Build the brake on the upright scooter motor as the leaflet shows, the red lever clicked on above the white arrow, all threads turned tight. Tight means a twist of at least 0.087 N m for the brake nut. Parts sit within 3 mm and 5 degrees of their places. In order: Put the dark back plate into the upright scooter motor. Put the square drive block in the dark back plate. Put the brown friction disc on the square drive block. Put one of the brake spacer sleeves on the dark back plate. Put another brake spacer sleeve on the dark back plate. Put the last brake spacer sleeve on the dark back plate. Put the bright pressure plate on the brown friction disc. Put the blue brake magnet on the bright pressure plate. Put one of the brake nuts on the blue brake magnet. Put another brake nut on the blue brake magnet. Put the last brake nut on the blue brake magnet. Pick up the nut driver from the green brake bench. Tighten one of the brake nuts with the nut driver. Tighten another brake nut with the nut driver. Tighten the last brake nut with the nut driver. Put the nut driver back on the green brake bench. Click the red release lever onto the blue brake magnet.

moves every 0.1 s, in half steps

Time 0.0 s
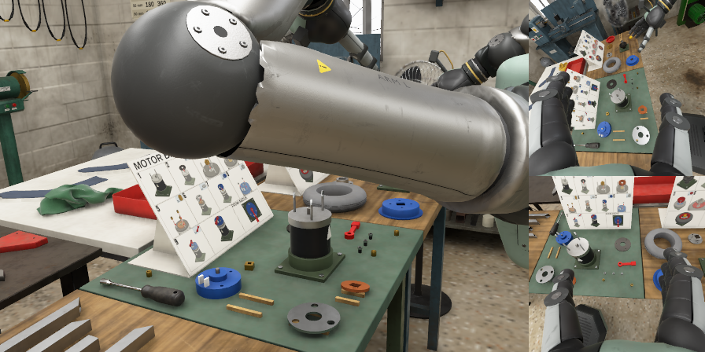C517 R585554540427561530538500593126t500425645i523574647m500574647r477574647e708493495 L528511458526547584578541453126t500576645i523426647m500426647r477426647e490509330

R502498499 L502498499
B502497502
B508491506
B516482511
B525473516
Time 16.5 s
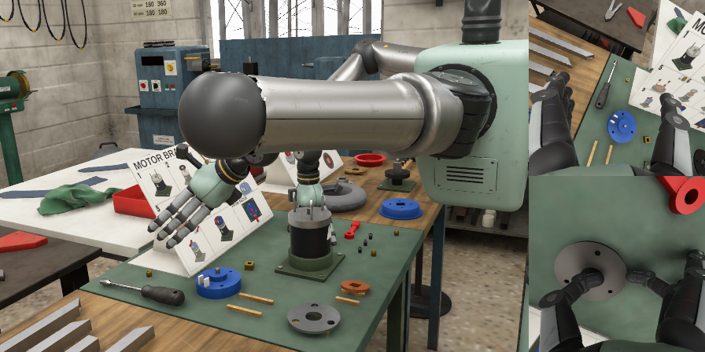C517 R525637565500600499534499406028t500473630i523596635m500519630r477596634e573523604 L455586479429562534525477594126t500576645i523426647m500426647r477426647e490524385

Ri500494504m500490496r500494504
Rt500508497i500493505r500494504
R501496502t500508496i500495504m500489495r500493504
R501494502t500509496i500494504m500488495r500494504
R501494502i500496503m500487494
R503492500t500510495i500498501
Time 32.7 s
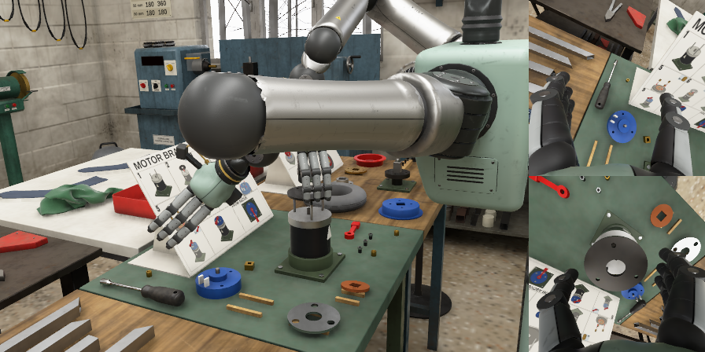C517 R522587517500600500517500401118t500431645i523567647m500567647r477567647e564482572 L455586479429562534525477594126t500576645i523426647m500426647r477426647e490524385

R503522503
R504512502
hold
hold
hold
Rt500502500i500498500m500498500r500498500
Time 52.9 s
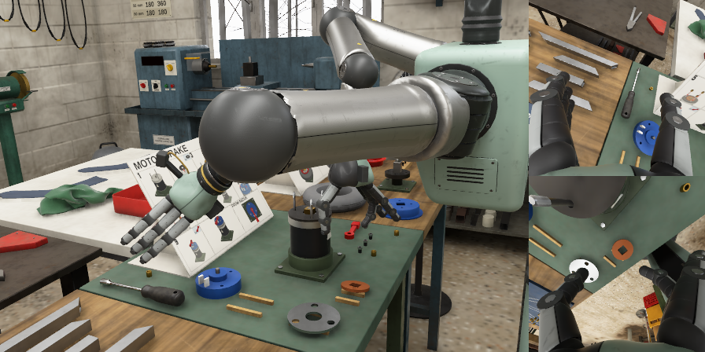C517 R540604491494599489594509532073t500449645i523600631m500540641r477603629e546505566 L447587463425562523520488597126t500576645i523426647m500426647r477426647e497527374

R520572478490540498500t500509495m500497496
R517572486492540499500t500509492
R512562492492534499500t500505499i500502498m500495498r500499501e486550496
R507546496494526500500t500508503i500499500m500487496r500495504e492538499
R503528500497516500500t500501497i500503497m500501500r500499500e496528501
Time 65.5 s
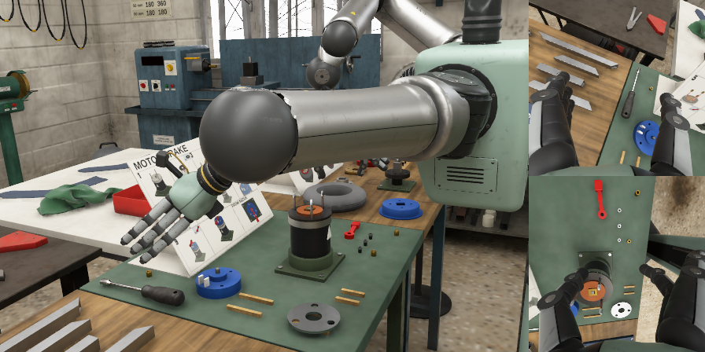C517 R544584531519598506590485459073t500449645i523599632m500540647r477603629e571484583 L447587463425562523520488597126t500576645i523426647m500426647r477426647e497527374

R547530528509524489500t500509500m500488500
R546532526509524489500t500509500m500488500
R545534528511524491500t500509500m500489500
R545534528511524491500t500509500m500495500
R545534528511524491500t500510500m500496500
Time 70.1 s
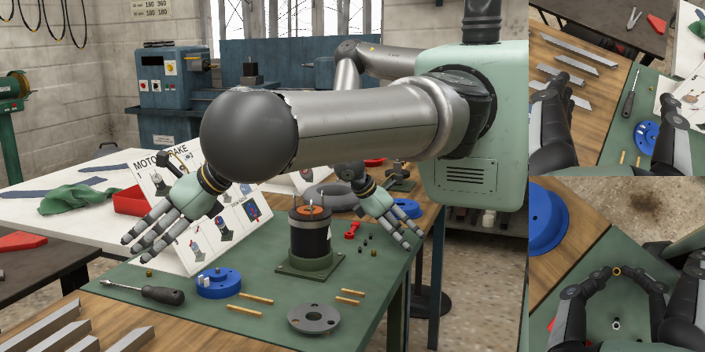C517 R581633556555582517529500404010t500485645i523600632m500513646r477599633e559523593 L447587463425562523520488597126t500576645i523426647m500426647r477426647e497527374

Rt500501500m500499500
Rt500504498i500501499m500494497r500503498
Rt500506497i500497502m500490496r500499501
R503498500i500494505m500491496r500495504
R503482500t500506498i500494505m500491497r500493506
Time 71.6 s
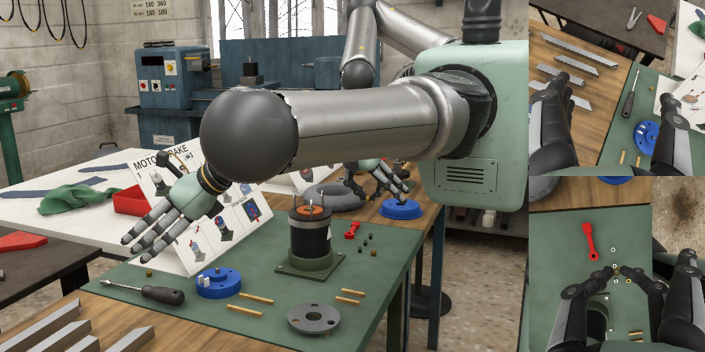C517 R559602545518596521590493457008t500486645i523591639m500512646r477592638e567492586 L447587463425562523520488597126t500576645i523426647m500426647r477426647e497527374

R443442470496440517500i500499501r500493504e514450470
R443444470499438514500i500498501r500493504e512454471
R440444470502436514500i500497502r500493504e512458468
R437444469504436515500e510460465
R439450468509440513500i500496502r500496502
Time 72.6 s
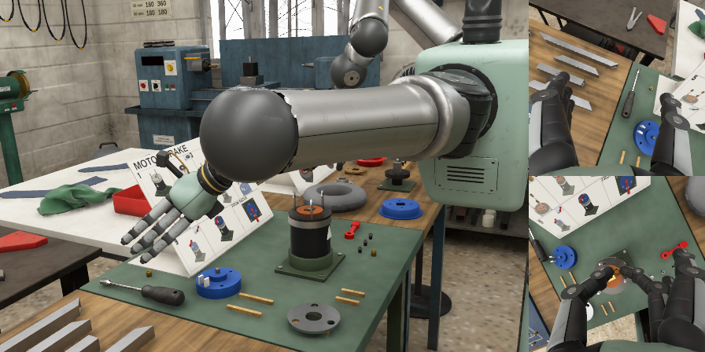C517 R522577526464589527573509568007t500486645i523583643m500511646r477578645e568473565 L447587463425562523520488597126t500576645i523426647m500426647r477426647e497527374

R452534475523450512500e460512447
R471542485521460509500i500497501
R493536495515474508500
R504522502507486505500i500497501
R507506502501496502500t500504499i500501500m500494498r500502499
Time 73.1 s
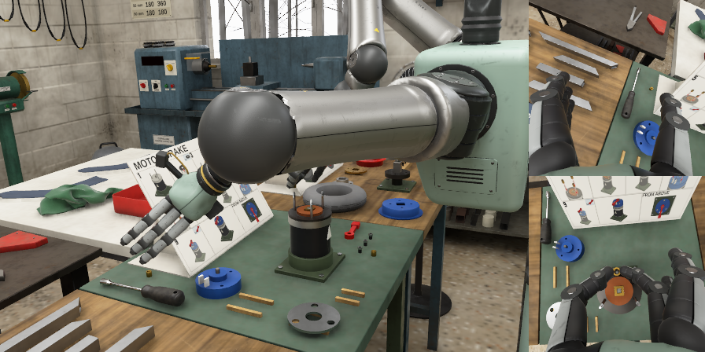C517 R514586522449582527547500588007t500486645i523579645m500511646r477577645e560476555 L446587463425562523520488597126t500576645i523426647m500426647r477426647e497527374

Rt500502499i500505498m500496498r500506497
R503500500i500508496r500509496
Rt500503499i500508496r500509496
R502508499i500506496r500507496
R503514497
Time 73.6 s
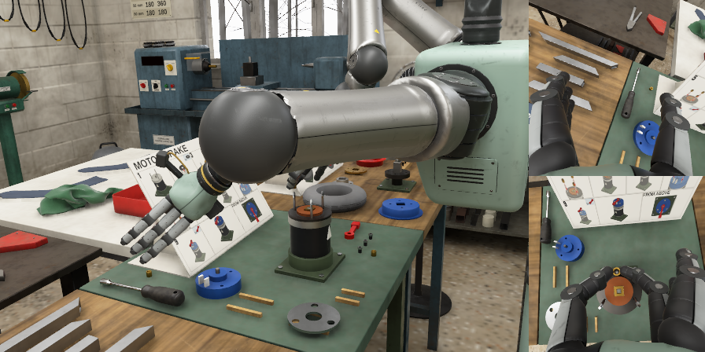C517 R514587522449582527547500588008t500486645i523588640m500512646r477588640e559477555 L447587463425562523520488597126t500576645i523426647m500426647r477426647e497527374

R504510499i500503498m500495499
hold
hold
hold
hold
hold
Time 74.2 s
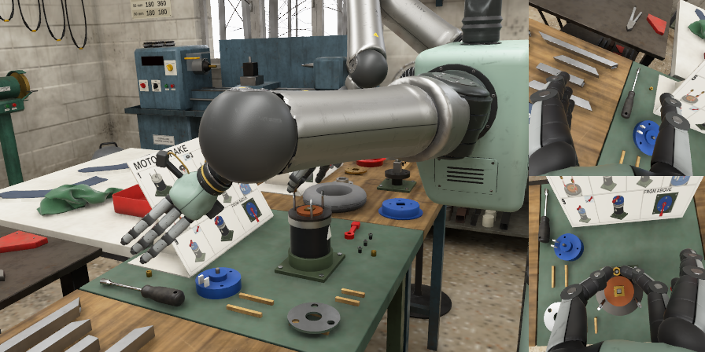C517 R514588522449582527547500588008t500486645i523591638m500512647r477590639e558478554 L447587463425562523520488597126t500576645i523426647m500426647r477426647e497527374

R503506500
R503512500
R503516500
R503518500
R503528500
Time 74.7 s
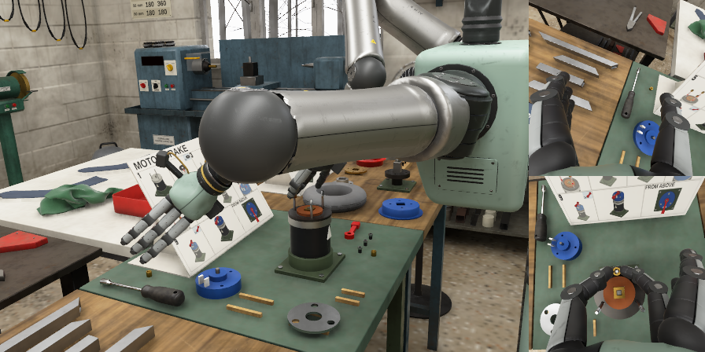C517 R514592522449582527547500588008t500486645i523591638m500512647r477590639e556480553 L447587463425562523520488597126t500576645i523426647m500426647r477426647e497527374

R503536500
R502538499
R503532500
R504518499
hold
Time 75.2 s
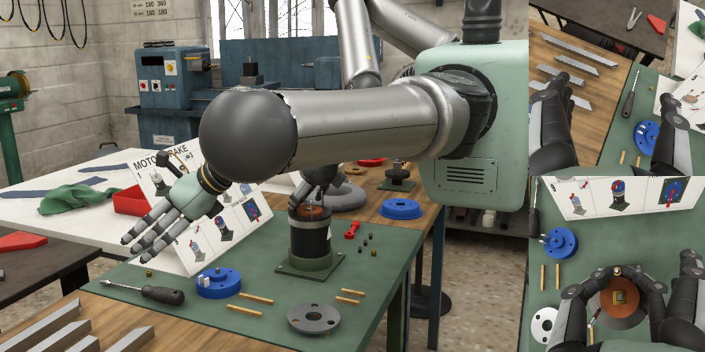C517 R514599521449582527547501588008t500487644i523591638m500513647r477590639e551486550 L447587463425562523520488597126t500576645i523426647m500426647r477426647e497527374

R504506502
Rt500503499i500499501m500493497
Ri500498501m500494498r500499501
Rt500501500i500499500m500498500r500499500
Rt500499500i500501499m500501500r500500499
Ri500502499r500501500
Rt500498500m500501500
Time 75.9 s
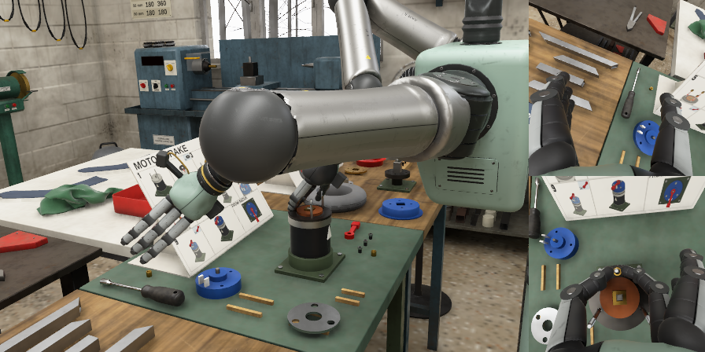C517 R514600521449582527547501588009t500486644i523591638m500513646r477590639e551486550 L447587463425562523520488597126t500576645i523426647m500426647r477426647e497527374

Rm500502500
Rt500495501m500504501r500499500
Rt500490501i500503497m500509501r500503497
Rt500488502i500507494m500510501r500508494
Rt500487502i500509493m500511501r500510493
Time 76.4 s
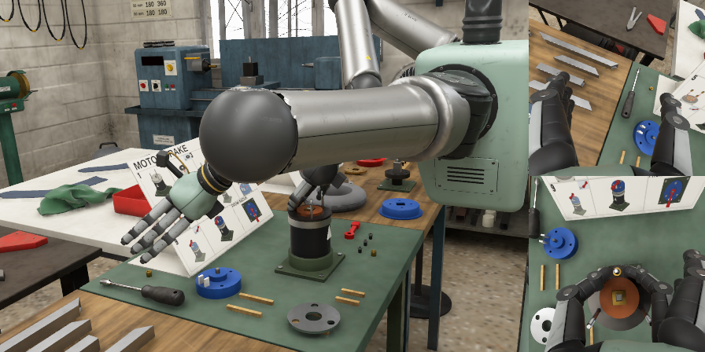C517 R514600522449582527547501588019t500481644i523595635m500519646r477595635e551486550 L447587463425562523520488597126t500576645i523426647m500426647r477426647e497527374

Rt500488502m500509501r500508494
R503504500t500489502i500504497m500507501r500505496
Ri500503498
Rt500497501i500503498m500501500r500502498
Rt500505499i500499501m500491498r500500499
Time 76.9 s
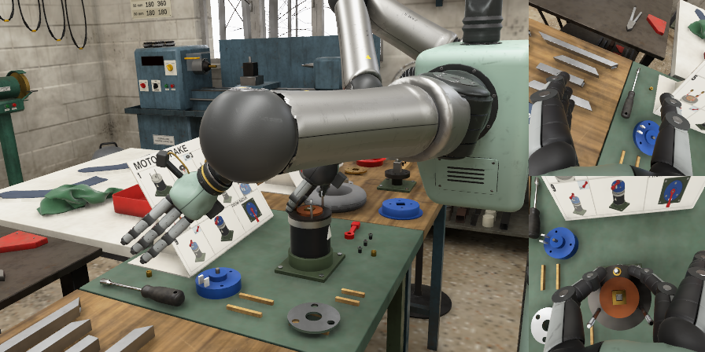C517 R514600521449582527547501588030t500476644i523602629m500524646r477601630e551486550 L447587463425562523520488597126t500576645i523426647m500426647r477426647e497527374

Rt500513496i500496503m500480493r500497502
R504500502t500519493i500493506m500471488r500495504
R505480503t500516495i500494505m500480492r500495504
R503456500t500492504i500507493m500512505r500509492
R498440501t500489504i500508493m500514505r500511491e537460519
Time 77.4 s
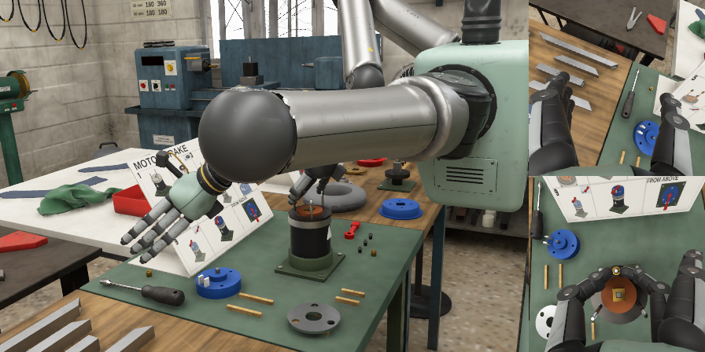C517 R514594522449582527547501588014t500483643i523597634m500515645r477596635e553483552 L447587463425562523520488597126t500576645i523426647m500426647r477426647e497527374

R490436506499500498500t500488504i500508493m500515504e542462530
R465444527492502491500t500495501i500505496m500505501r500504496e543480566
R448452550487504485500t500499500i500504496m500499499e545498590
R467444560484506482500t500502499i500502498m500497499
R501430560483506480500
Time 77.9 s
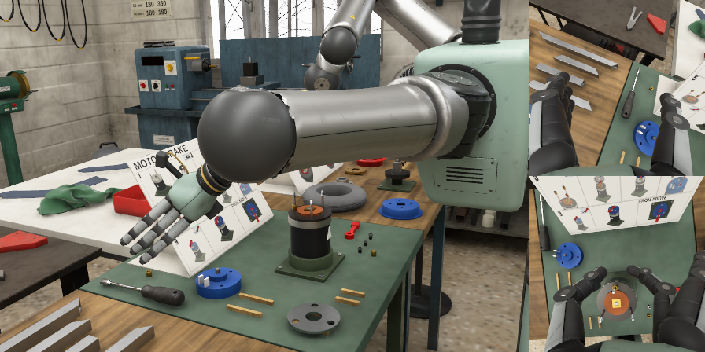C517 R506581530459588521550503587028t500476645i523602629m500522647r477602629e566478569 L446587463425562523520488597126t500576645i523426647m500426647r477426647e497527374

R549438542484506482500t500501500
R583460524484506482500
R597490509484506482500
R599520502485508479500e540512544
R591544496485508479500e520522536
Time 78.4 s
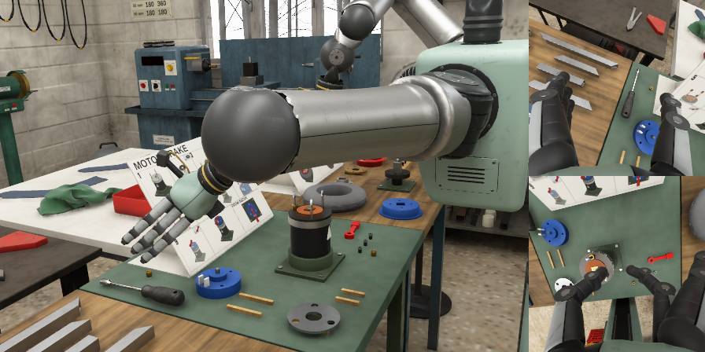C517 R528575536478597508556506582027t500477645i523603629m500522647r477602629e584477586 L447587463425562523520488597126t500576645i523426647m500426647r477426647e497527374

R584558491485506479500e504532533
R581572487486506478500
R574578485486508478500
R564582482485508479500
R558586485486506480500
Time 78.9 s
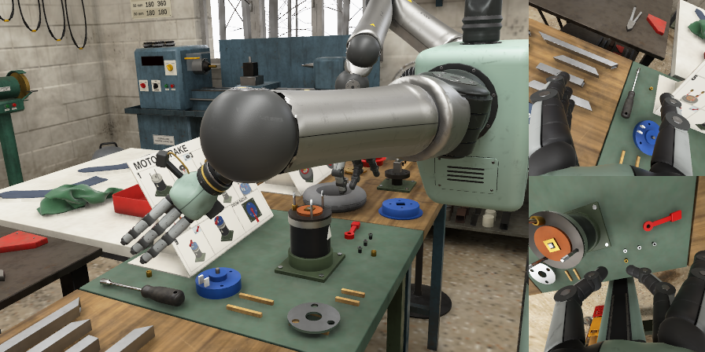C517 R546593533496600497562505578027t500477645i523603629m500521647r477602629e580489594 L447587463425562523520488597126t500576645i523426647m500426647r477426647e497527374

R552590484488506479500e462566517
R547590484488506479500e461568512
R544590481488506479500e462576514
R538584483489506481500e466578513
R529568488490506485500e478564508
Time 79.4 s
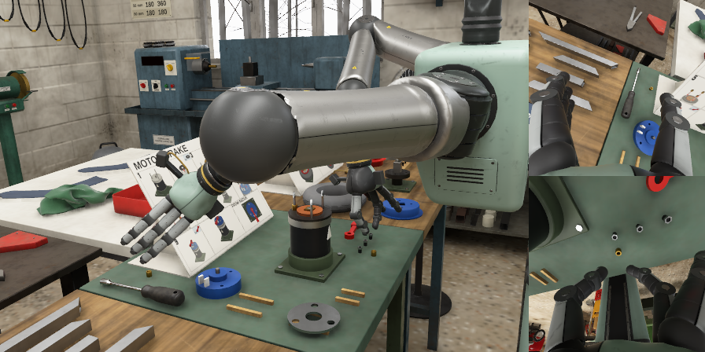C517 R559619528516597484568500574027t500477645i523603629m500521647r477602629e570508598 L447587463425562523520488597126t500576645i523426647m500426647r477426647e497527374

R520546493494504490500
R512522498
R504506499
hold
hold
R501512502
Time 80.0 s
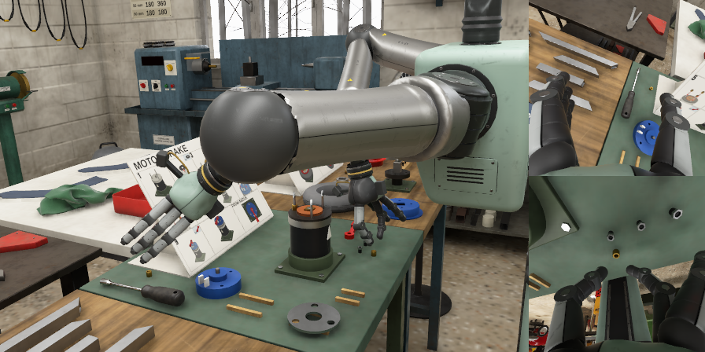C517 R561624527519597483568499573027t500477645i523603629m500521647r477602629e568514598 L447587463425562523520488597126t500576645i523426647m500426647r477426647e497527374

R500526503
R500530503
R500528503
R503526503
R503520500
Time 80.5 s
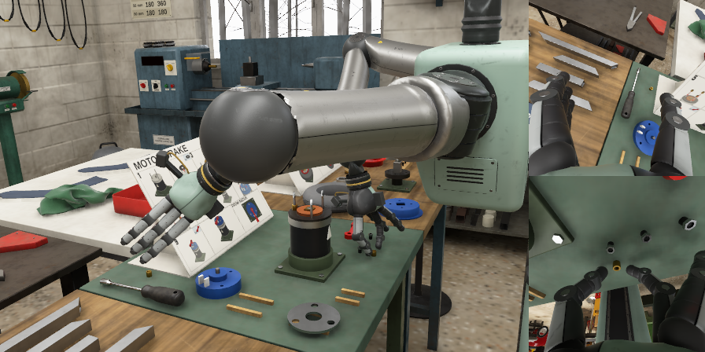C517 R560632527519597483568499573027t500477645i523603629m500521647r477602629e566520598 L447587463425562523520488597126t500576645i523426647m500426647r477426647e497527374

R503510500
hold
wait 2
Rt500502500m500498500
Rt500505500m500495500
hold
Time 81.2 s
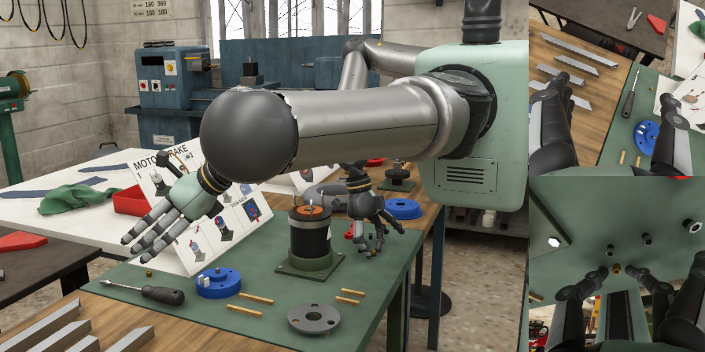C517 R560633527519597483568500573021t500480645i523603629m500519647r477602629e566521598 L447587463425562523520488597126t500576645i523426647m500426647r477426647e497527374

Rt500505500m500495500
Rt500505500m500495500
Rt500505500m500495500
Rt500505500m500495500
Rt500505500m500495500
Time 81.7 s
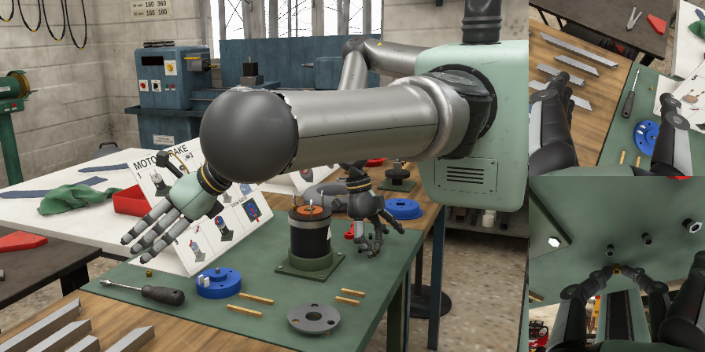C517 R560633527519597483568500573011t500485645i523603629m500513647r477602629e566521598 L447587463425562523520488597126t500576645i523426647m500426647r477426647e497527374

Rt500502499m500496498r500500501
Rt500505498i500496504m500492496r500497503
R503498500t500506497i500494505m500490495r500494505
R503482500t500507497i500494505r500494505
R503462500t500505498i500494505m500494498r500494505
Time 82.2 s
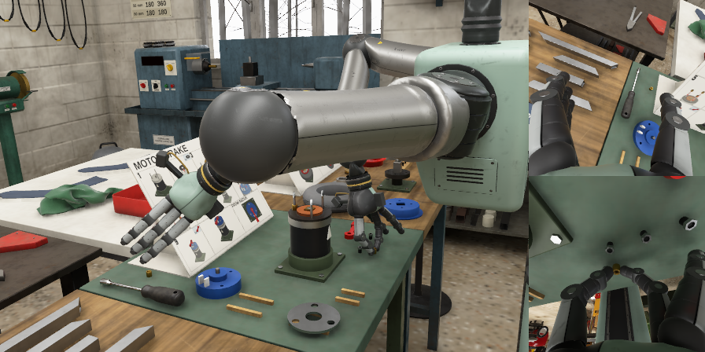C517 R560631527519597483568500573008t500486645i523598633m500511646r477598633e566520598 L447587463425562523520488597126t500576645i523426647m500426647r477426647e497527374

R500440500500510500500t500503499i500494505m500496499r500494505
R500424497500518500500i500496503r500494504e536444514
R497410497501524502500i500500499r500498501e543434511
R493402495501528502500m500494498e549434508
R486400493500530500500t500504498i500503498m500493497r500497502e551438504
